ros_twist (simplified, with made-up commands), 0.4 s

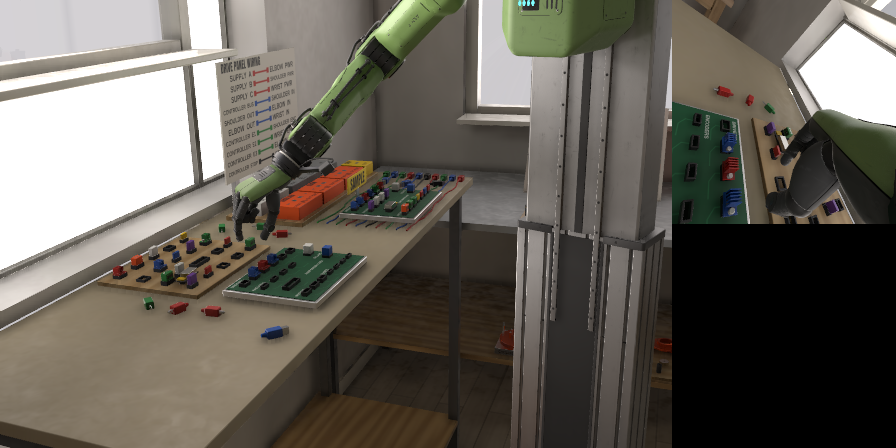R 365 -477 80, 12 -18 -98, 95 -27 17, 23, tips 15 20 125, 15 72 126, 6 43 74, -10 40 66. Base. Camera 1311 617 545, -70 -65 -30, -67 74 -4

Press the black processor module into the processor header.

twist: {linear: {x: 0.129, y: -0.058, z: 0.012}, angular: {x: 0.11, y: -0.03, z: -0.95}}
gripper: {position: 0.019}
thumb: {thumb_x: -0.002, thumb_y: 0.004, thumb_z: -0.001}
index: {index_x: -0.001, index_y: -0.001, index_z: -0.002}
middle: {middle_x: 0.000, middle_y: 0.000, middle_z: -0.001}
ring: {ring_x: 0.000, ring_y: -0.002, ring_z: 0.004}
cmd_vel: {linear: {x: 0.000, y: 0.000}, angular: {z: 0.000}}
